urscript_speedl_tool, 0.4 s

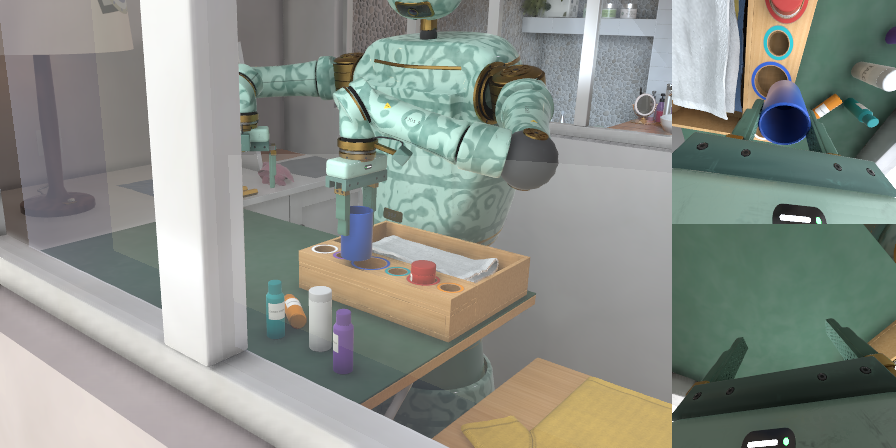R -197 367 1482, 0 100 0, 100 0 9, 110. L 38 362 1166, 0 100 0, -67 0 -74, 56. Base. Camera 517, 0 30 95, 100 -1 0

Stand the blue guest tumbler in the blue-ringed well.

speedl(in_tool([0.000, 0.000, 0.000, 0.00, 0.00, 0.00]), a=5) # right
rq_move(1) # right
speedl(in_tool([0.022, -0.048, 0.016, 0.00, 0.00, 0.00]), a=5) # left
rq_move(133) # left
set_base([0.000, 0.000, 0.000])
